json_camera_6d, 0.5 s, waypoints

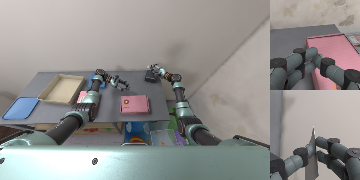R 145 -190 776, -62 -52 58, 3 -76 -65, 0, tips 0 -7 146, 12 8 147, -12 6 146. L -59 -16 737, 87 41 26, -22 80 -56, 0, tips 0 5 145, 12 -4 147, -12 -4 146. Base. Head 0 55. Camera 770, 1 -57 -82
{"right": {"position": [0.145, -0.190, 0.776], "rotation": [-0.783, 0.381, -0.492, 0.034, -0.763, -0.646], "gripper": 0.000, "thumb": [0.000, -0.007, 0.146], "index": [0.012, 0.008, 0.147], "middle": [-0.012, 0.006, 0.146]}, "left": {"position": [-0.059, -0.016, 0.737], "rotation": [0.434, -0.432, -0.790, -0.215, 0.802, -0.557], "gripper": 0.000, "thumb": [0.000, 0.005, 0.145], "index": [0.012, -0.004, 0.147], "middle": [-0.012, -0.004, 0.146]}, "base": [0.000, 0.000, 0.000], "head": [0.001, 0.960]}

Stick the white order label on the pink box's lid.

{"right": {"position": [0.083, -0.075, 0.730], "rotation": [-0.686, 0.510, -0.519, -0.010, -0.720, -0.694], "gripper": 0.000, "thumb": [0.000, -0.002, 0.143], "index": [0.012, 0.004, 0.145], "middle": [-0.012, 0.002, 0.144]}, "left": {"position": [-0.059, -0.016, 0.736], "rotation": [0.434, -0.432, -0.791, -0.215, 0.803, -0.556], "gripper": 0.000, "thumb": [0.000, 0.003, 0.145], "index": [0.012, -0.002, 0.146], "middle": [-0.012, -0.003, 0.146]}, "base": [0.000, 0.000, 0.000], "head": [-0.002, 0.956]}
